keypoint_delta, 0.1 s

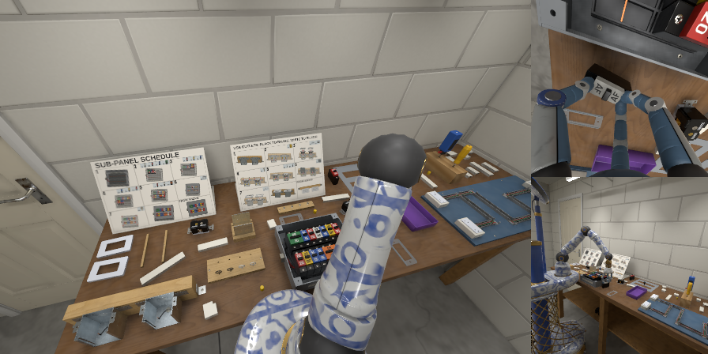R 386 682 422, 0 100 -1, -2 1 100, 27, tips 0 -48 148, 6 6 147, -6 6 147. Base. Camera 1625, 0 67 74, 100 0 0

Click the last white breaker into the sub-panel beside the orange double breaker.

R500497499500501517500500488t500528495i487484488m513484488
